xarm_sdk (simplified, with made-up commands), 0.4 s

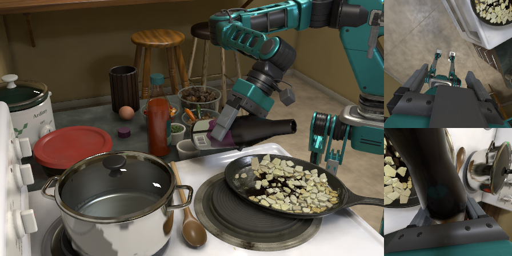R 599 -303 109, 54 -30 -79, 71 -34 62, 69. L 347 -7 262, 0 0 -100, 0 -100 0, 94. Camera 1327 -65 544, -81 -36 -47, -41 91 0
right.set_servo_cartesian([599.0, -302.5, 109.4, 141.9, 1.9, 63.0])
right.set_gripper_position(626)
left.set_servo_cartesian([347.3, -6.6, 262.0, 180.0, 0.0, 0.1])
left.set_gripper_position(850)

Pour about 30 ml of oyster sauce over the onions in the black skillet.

right.set_servo_cartesian([588.6, -308.3, 115.6, 142.7, -3.1, 62.0])
right.set_gripper_position(536)
left.set_servo_cartesian([346.9, -6.3, 262.2, 180.0, 0.0, 0.1])
